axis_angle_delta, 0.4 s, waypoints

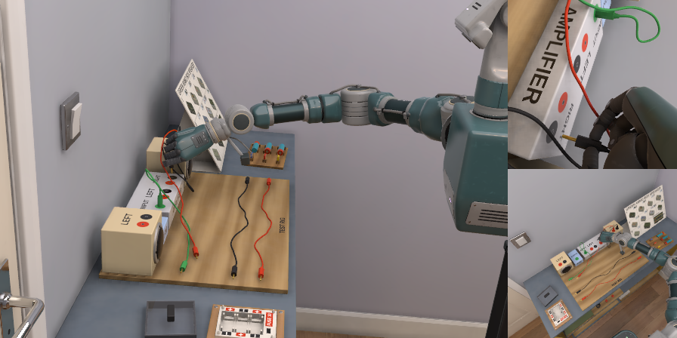R 775 -297 105, 77 -31 -56, 36 93 -1, 1, tips 18 34 106, 19 56 108, 7 45 62, -10 43 56, -22 42 50. Base. Camera 379 1306 776, 9 -92 -38, -99 -13 6

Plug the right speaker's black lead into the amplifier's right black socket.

position: -0.2 0.1 -1.2; rotation: 0.14 -0.98 0.13 0.2; gripper: 0.0; thumb: 0.1 0.5 -0.2; index: 0.1 -0.5 -0.3; middle: 0.0 0.0 0.0; ring: 0.0 -0.1 0.1; little: 0.0 0.0 0.0
base: 0.0 0.0 0.0
